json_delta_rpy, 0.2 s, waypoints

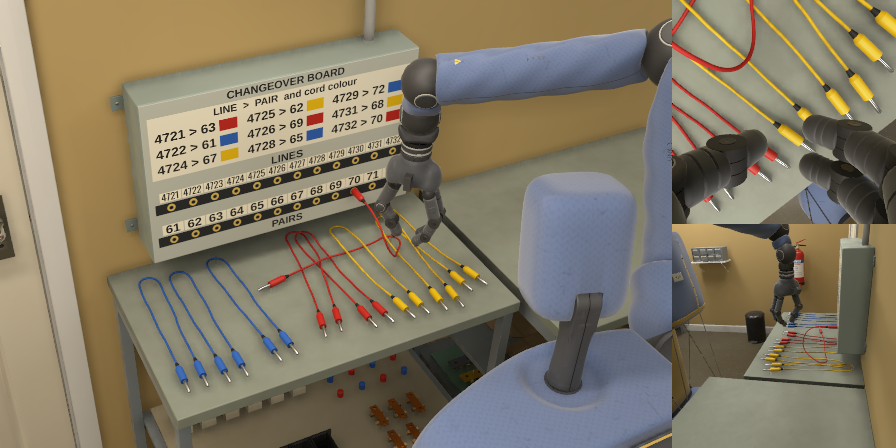R 773 -274 158, -3 3 -100, -75 -66 0, 24, tips 0 -24 176, 15 22 178, -15 23 178. Base. Camera -484 616 1312, 69 -40 -60, -48 -88 3

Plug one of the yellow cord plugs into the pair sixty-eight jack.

{"arm": {"position": {"x": -14.6, "y": 1.0, "z": -4.7}, "rotation": {"roll": -0.2, "pitch": -0.2, "yaw": 18.8}, "grip": 0.16, "thumb": {"thumb_x": 0.0, "thumb_y": 0.6, "thumb_z": 0.4}, "index": {"index_x": 0.0, "index_y": -0.4, "index_z": 0.0}, "middle": {"middle_x": 0.0, "middle_y": 0.1, "middle_z": -0.1}}}
